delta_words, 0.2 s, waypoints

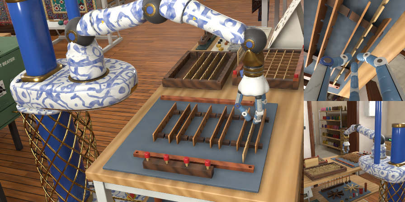R 251 606 1050, 0 100 0, 92 0 -38, 15, tips 0 -15 146, 13 8 146, -14 8 146. Base. Camera 671, -5 44 90, 99 12 0

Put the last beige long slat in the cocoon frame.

R away 1 tipaway 0 open 1t500500500i500500500m500500500
